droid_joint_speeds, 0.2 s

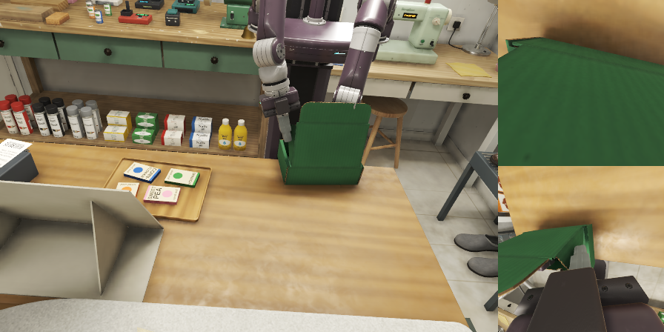R joints 1 43 17 84 38 31 -40, 553 -125 957, 19 31 -93, 16 -95 -28, 0. L joints -20 64 13 69 0 33 28, 516 22 835, 1 0 -100, 13 -99 0, 60. Torso joints 770. Base. Camera 1343 -243 1473, -78 2 -62, -3 100 7

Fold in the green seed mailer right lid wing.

[-0.13, -0.18, 0.39, -0.06, 1.25, -0.22, -1.06, 1.00, 0.00, -0.01, 0.00, 0.01, 0.00, 0.00, 0.00, 0.36, -0.001, 0.000, 0.000, 0.00]
